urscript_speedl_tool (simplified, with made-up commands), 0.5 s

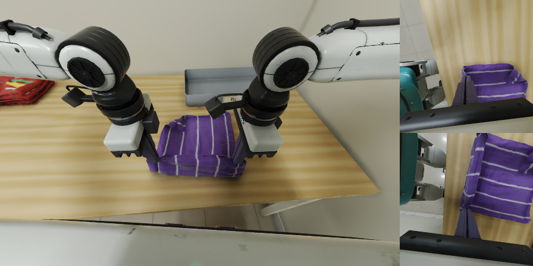R 106 342 173, 0 100 -3, -4 3 100, 2. L -130 341 175, 0 100 -3, -4 3 100, 3. Base. Head 3 53. Camera 435, 0 80 61, 100 0 0

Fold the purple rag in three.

right: speedl(in_tool([-0.005, 0.096, 0.018, 0.17, 0.00, 0.00]), a=5)
right: rq_move(255)
left: speedl(in_tool([-0.005, 0.097, 0.019, 0.17, -0.02, 0.00]), a=5)
left: rq_move(255)
set_base([0.000, 0.000, 0.000])
set_head([0.00, 0.00])
